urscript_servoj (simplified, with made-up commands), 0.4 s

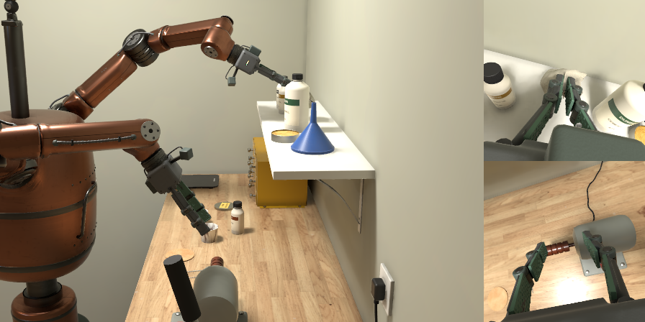R joints 118 100 -109 111 -89 57 -145, 568 -389 273, 57 0 -82, 0 -100 0, 69. L joints 131 44 -109 59 -86 51 -132, 826 89 541, 88 0 -48, 0 -100 0, 6. Torso joints 447. Camera 649 -1678 811, 1 96 -28, 100 -2 -1
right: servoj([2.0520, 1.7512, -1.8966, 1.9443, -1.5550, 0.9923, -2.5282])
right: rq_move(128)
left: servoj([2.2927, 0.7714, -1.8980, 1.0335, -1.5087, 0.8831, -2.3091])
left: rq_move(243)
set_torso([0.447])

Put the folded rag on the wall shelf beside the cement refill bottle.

left: servoj([2.2890, 0.7823, -1.9186, 1.1041, -1.5538, 0.8574, -2.2311])
left: rq_move(247)
